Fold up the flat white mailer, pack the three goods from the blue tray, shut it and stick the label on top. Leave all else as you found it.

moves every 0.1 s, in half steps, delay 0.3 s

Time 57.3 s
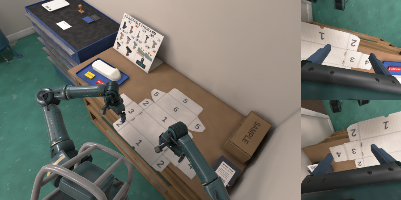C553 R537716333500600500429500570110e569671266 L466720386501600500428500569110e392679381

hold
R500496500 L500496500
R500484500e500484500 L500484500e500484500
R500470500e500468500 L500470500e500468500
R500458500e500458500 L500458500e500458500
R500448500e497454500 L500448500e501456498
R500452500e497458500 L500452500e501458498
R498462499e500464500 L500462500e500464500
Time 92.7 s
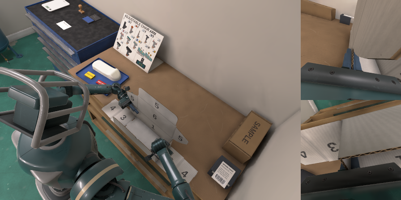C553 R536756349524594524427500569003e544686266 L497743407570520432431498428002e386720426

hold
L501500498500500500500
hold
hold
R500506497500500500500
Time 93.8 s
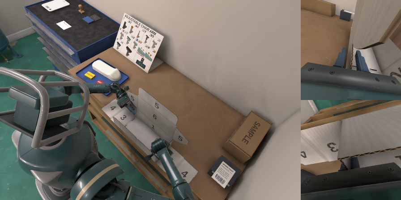C553 R536756349524594525428500569002e544686266 L493745410569527433431499428027e383718428

L462504457502500501500
L475502444495500496500
L491500438493500492500
L507500438490500490500
L525500444488498489500
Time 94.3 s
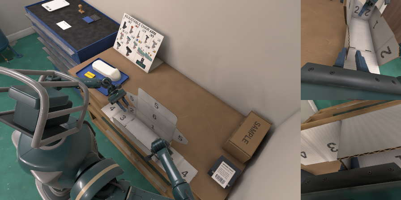C553 R535756349523594525427500568002e544686266 L478749413565544438431500428027e371710431

L543500455490496490500
L554500471495492494500
L562500484498486499500
R501506498500500500500 L565500493500480500500
L566500499500478500500e541504505
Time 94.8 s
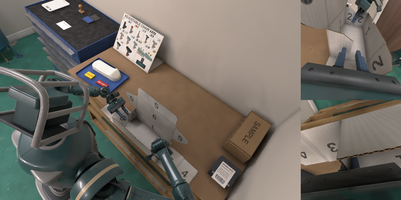C553 R535756349524594525428500569002e544686266 L482749398570532436432500426027e370716427

L551502498500482500500e534500505
R500506497 L527500500e516500502
L489500502500504500500e491498498
L453500500500516500500e467496498
L431502506502520501500e454488501
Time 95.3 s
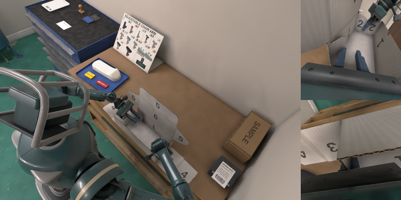C553 R536756349524594524428500570002e544686266 L498749396580531448445500416027e380719427

L428500519505518504500
L433500530505516506500
L437500538506514509500
L453500533507510508500
L480500517
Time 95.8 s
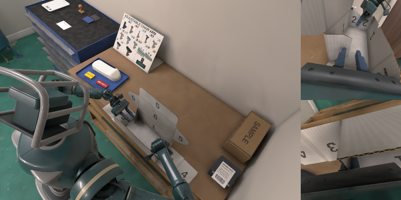C553 R536756349524594524428500569002e544686266 L486749398573533440436501423027e372716428

hold
hold
L501500498
L498500499
L466498505498500499500
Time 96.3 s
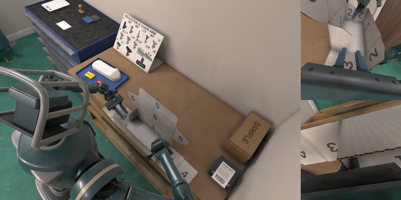C553 R536756349524594525428500569002e544686266 L476749404567539436431501428027e367711429

L426492509498500493500
L405492497498502493500
L408494476498502493500
L420496453
L433500433498500499509
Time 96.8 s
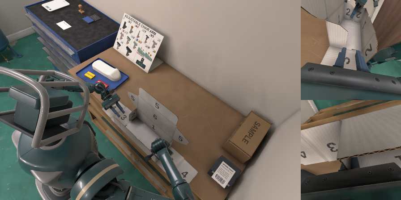C553 R536756349524594525428500569002e544686266 L468748405568537436431501428027e359708427

L478502422
L531502425500502500517
L556498465
L557498510
L555500531e546526515
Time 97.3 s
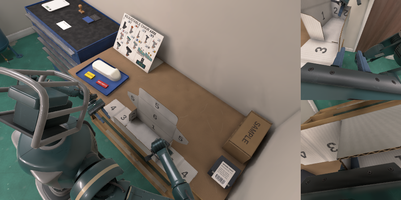C553 R536756349524594525428500569002e544686266 L450747391568534436431503428036e344699423

L561500525e551526515
L564502501e555530513
L561502475500500500492
L548502466
L535500466500500500485
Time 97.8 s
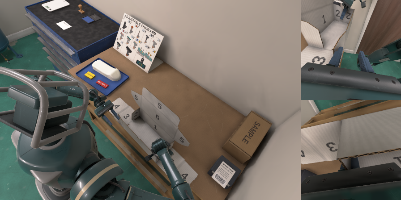C553 R536756348525594524429501571002e544686266 L465747391568534435430503429046e355708426

L528500466
L526500465500500500480
L525500464
L525500464
L516500475
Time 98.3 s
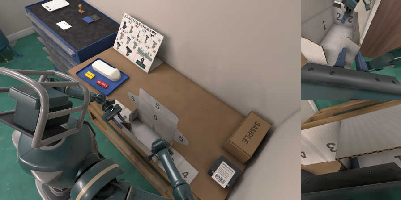C553 R536756348524594525428500569002e544686265 L477747383568534435430503428026e366714427

L507500488500502500517
L485500516
L457502551
L437502568
L431502569499498502490
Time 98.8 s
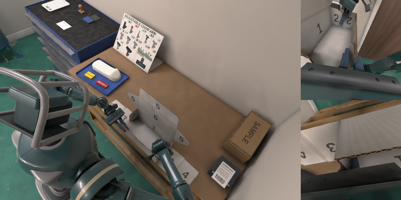C553 R536756348524594525428500569002e544686265 L481747376568534435431503428015e371715427

L423506557492482504500
L409510545484462505482
L412512534482454504500e405428470
L424512528484460505500e430426477
L433512527484464505493e452436481
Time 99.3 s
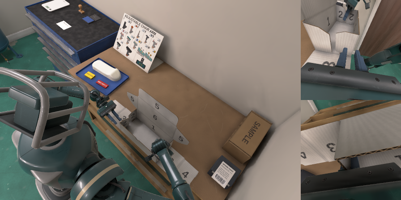C553 R536756348523594525428500569002e544686265 L465747392571534438434500425017e353708425

L436520529483462502500e463448483
L439532532483460502500
L454550538482458501500
L485572544481460498500
L519576544482468497500
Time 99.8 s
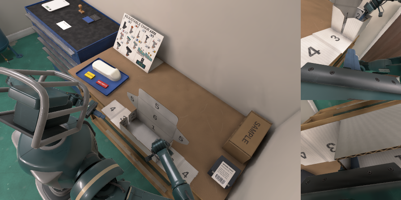C553 R536756348523594525428500569002e544686265 L443751400589529464468484407000e335689418

L553548539490482497500
L559520531
L535506516
hold
L500500500
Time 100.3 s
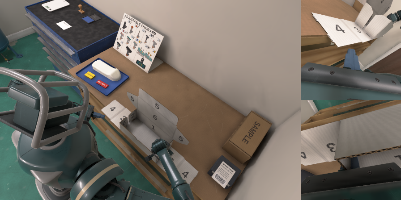C553 R536756348523594525428500569002e544686265 L443766412597524489496470405000e334704411

hold
L498486499502500501500
L495454496509502504500
L498430499518510509500
L506432505529520514500
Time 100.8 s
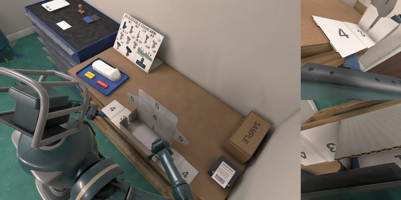C553 R536756348524594525428500569002e544686265 L447767414596524489497470405000e336707412

L510444513537528517500
L510458513534526515500
L510466510527522510500
L511470506526522509500
L514470505526524509500
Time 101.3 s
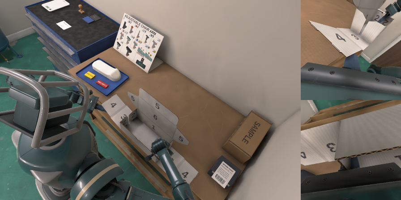C553 R536756348524594525428500570002e544686265 L448751414590539482483493402000e336689419

L514470505527524507500
L514468505528524509500
L517468500533530509500
L522466497537538510500
L525466494540542510500
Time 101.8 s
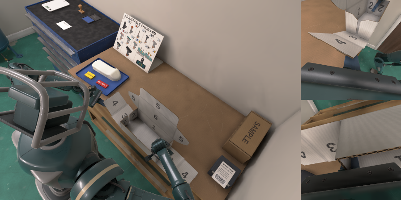C553 R536756348524594525428500570002e544686265 L451743415582552475462515409000e338682423

L526466492540544510500
L524466491538544509500
L524468491540544507510
L525472486538548506509
L526476482535550506513
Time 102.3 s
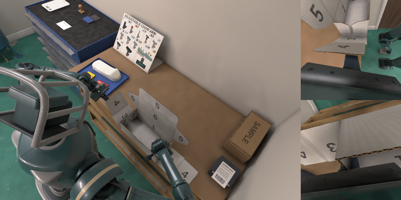C553 R536756348524594525428500569002e544686266 L457733414565569469431538439000e345686428

L526478479532550507500
L526480479531548505506
L526482479531550505500
L527482477531552505507
L530484477530552507500
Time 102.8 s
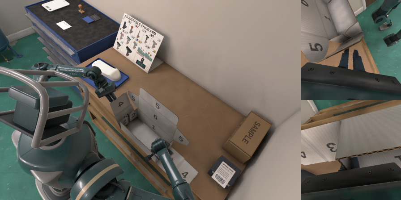C553 R536756348524594525428500570002e544686266 L464726409546583470412546491017e362691435

L532488477528552509509
L534490475526552512500
L534490475528550513518
L531490475530536523500
L528488476537516535528e627444480
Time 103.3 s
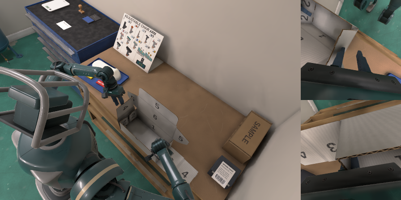C553 R536756348524594525428500569002e544686265 L471722403527594477418535546034e385691440

L529500474530504530500e604442478
L531518471515500514522
L526536475
L522546481498500499514
L516550485
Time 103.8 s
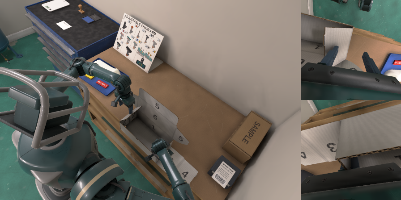C553 R536756348523594525428500569002e544686265 L480721396500600501427500569074e415680436

L512552487
L509540492
hold
L501504498
L500502500
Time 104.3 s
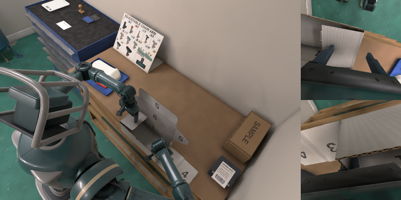C553 R536756348524594525428500569002e544686265 L484733392500600500427500568093e422685433

hold
hold
L499528502499500502497
L499554502
L496564505500500500472
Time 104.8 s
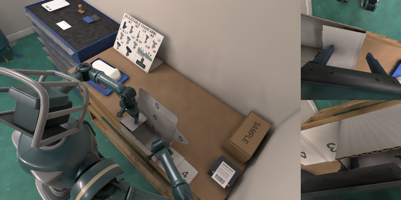C553 R536756348524594525428500569002e544686265 L485734391501600500427500568093e422687433

L494564505500500500460
L492564507502500501460
L491560508502500501460
L491536508500500500465
L492512507500500500464
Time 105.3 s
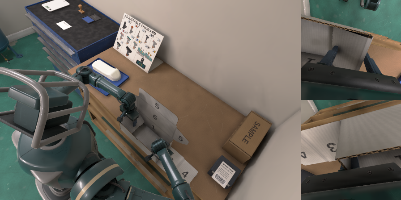C553 R536756348524594525428500569002e544686265 L484748392500600500427500568067e420693432

L495498506
L495496506500500500472
L494496508
L494498505
hold
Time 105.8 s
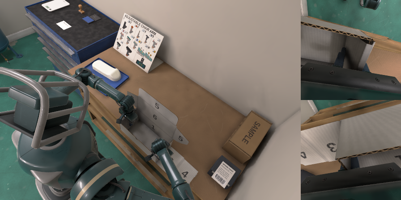C553 R536756348523594525428500569002e544686265 L482754394501600500427501568027e417696432

L501498498502500501495
L504498498500500500495
hold
hold
hold
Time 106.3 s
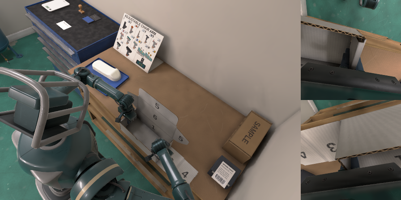C553 R536756348524594525428500569002e544686265 L481754395500600500427500568008e416696433

hold
L502508497
L502516497
L501524498
L501532498
L501538498
L501544498500500500507
L501552498
L501554498500500500510
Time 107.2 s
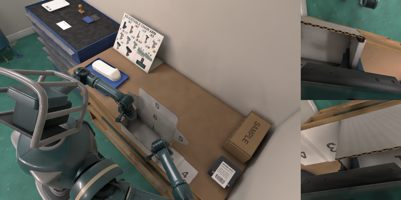C553 R536756348524594525428500569002e544686266 L481754395500600500427500568008e416696433

L501538496499500502503
hold
hold
hold
hold
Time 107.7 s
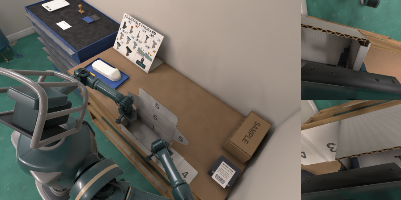C553 R536756348524594524428500569002e544686266 L481757395501600500427501569014e416697433

hold
L498516499500500503495
L498502499500500503487
L500498497
R500506500500500500522
L502498497499500502500
L502500497
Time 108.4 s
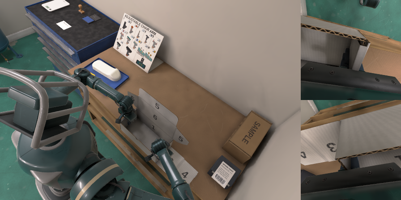C553 R536756348524594525428500569002e544686265 L481757395501600500427500569009e416697433

R500506500
hold
hold
R498498496500500500500
R491458486494500505500
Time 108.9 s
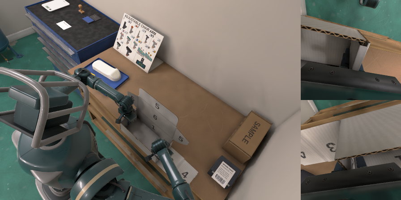C553 R536757348523594524428500569024e544686265 L481757395501600501427500568009e416697433

R485412476487500510503
R483392470485500516500
R483398462486504522496
R493432450493520530500
R504468438499534539494
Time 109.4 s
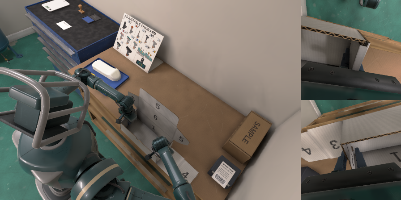C553 R534747346519596520428500569027e544682264 L481757395500600500427500568009e416697433

R510490433503542542500
R511496436505544544496
R512498437505544544500
R514498438506542542497
R512502444506542542500
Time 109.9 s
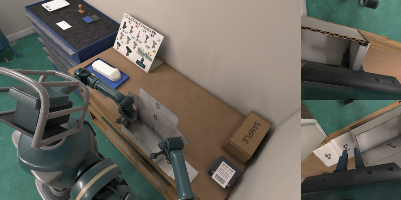C553 R533732332493599515447484583019e539676248 L481757395500600500427500568009e416697433

R510508453505544541500
R506518465505544541500
R504526475506542542497
R503528482506542542500
R503530482503542542500
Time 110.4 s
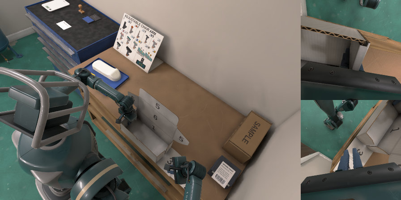C553 R536732316464588530495467594012e527674231 L481757395500600500427500568009e416697433

R503530482503542542500
R505528484506544542500
R506528482506544542500
R508528483505544541503
R509528484505542541503
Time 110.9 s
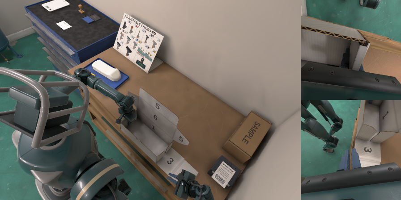C553 R537740310449568552546471584007e523673227 L481757395500600500427500568009e416697433

R510528483506542542489
R510528483506544542500
R512530481505544541500
R516538482506544539500
R522550487507544538500
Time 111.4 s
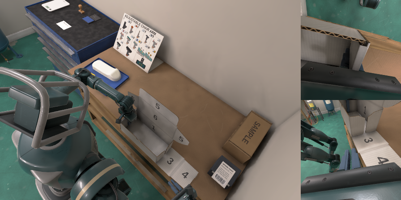C553 R540747305453545576583494555002e522674226 L481757395500600500427500568009e416697433

R534572501506544532500
R544584518505540524500
R541562545503524512500
R532528564502510504500
R520506547
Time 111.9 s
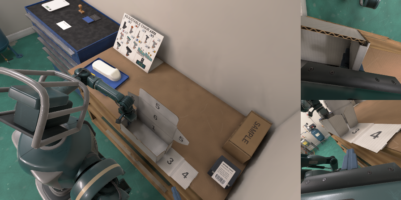C553 R545760301476527593595524517000e528680232 L481757395500600500427500568009e416697433

R507500518
hold
hold
R506460499496494492500
R512422501490488480500
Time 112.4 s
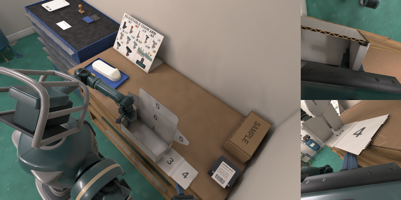C553 R552769312485524596595530507000e533688241 L481757395500600500427500568009e416697433

R514420505487478468500
R514436511484470458500
R512446514485466454500
R507450518486464455500
R504452518486462455500
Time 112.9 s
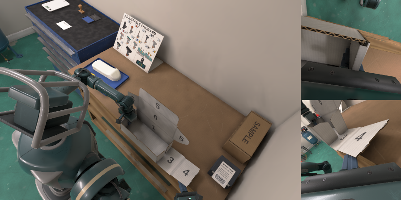C553 R554757312481533593597517515000e529679233 L481757395500600500427500568009e416697433

R503454520488460456500
R497460520489460457500
R490464523491458458500
R488466523493456460500 L500500500
R489468522494456461500
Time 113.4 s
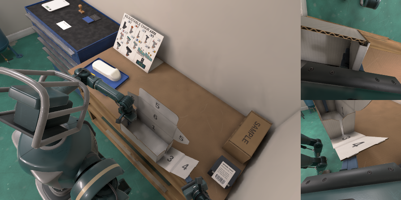C553 R556743317470555578586480547000e525675230 L481757395501600500427501568009e416697433

R488468523494456461500
R485470524494454461510
R482474521495454464509
R479478522495452466511
R478480523497450468500
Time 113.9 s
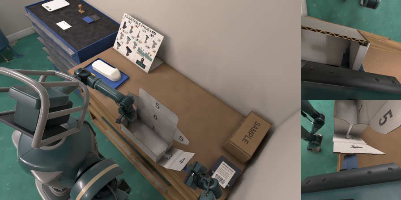C553 R554733323466573560547458578000e528675232 L481757395500600500427501568009e416697433

R476480525497450468507
R476480525495450469500
R476484525494450471506e524492535 Le500500500
R474486528494450471500
R473488530493448472509
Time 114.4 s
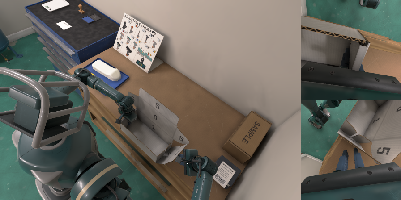C553 R548727330469586541492455589019e533676239 L481757395500600500427500568009e416697433

R473490530487450473500
R473490530484456471518
R474490528473472465500
R474492525467490463528
R473508527478498476500
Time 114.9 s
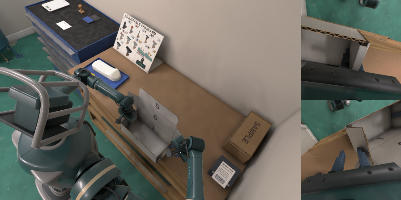C553 R541723337479595521441470575034e540674252 L481757395500600500427500569009e416697433

R470526527492500491522e510498550
R473540523e506502529
R481548518500500503514
R486552515
R489548512
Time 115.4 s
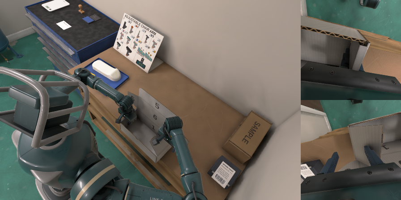C553 R534724345501600499428501569079e546671271 L481757395501600500427501569009e415697433

R494530505
R497512500
hold
R500500500
R500504500500500500497
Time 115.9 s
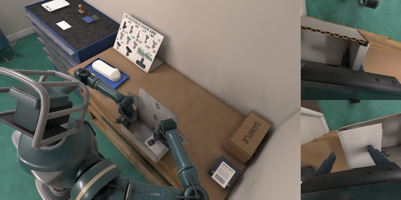C553 R530736348500600500428500569092e547675275 L481757395500600500427500569009e416697433

R500526500
R504552498500500500475
R505564496
R506564495500500500460
R508564493500500500466
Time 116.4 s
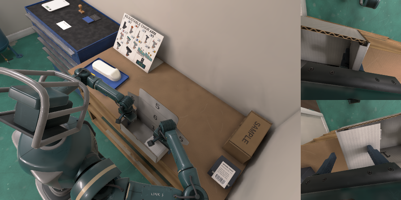C553 R530738348500600500428500569090e547676275 L481757395501600500427500569009e416697433

R509558492500500500466
R509536492
R508512493500500497473
R506498495
R512498491498500499490
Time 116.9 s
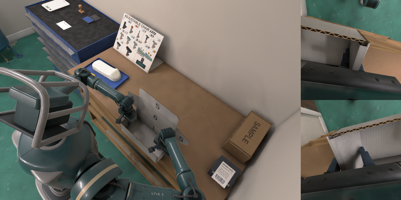C553 R532755347500600500428500569045e546683275 L481757395501600500427500568009e416697433

R508498493498500499490
R510498493498500499490
R506498495500500497491
hold
hold
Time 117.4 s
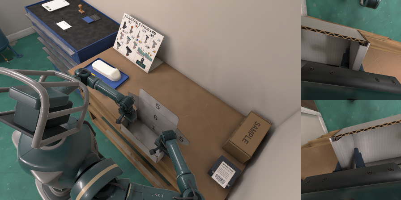C553 R533756345499600501428499569017e546683273 L481757395501600500427500568009e416697433

R503498500500500500495
R503498500500500500495
hold
hold
R503508500
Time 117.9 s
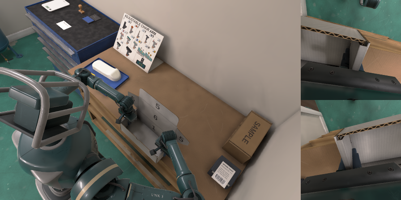C553 R534756345500600500428500569009e546683273 L481757395501600500427500568009e416697433

R503516500
R503524500
R503532500
R503538500
R504544498500500500507
R504552498
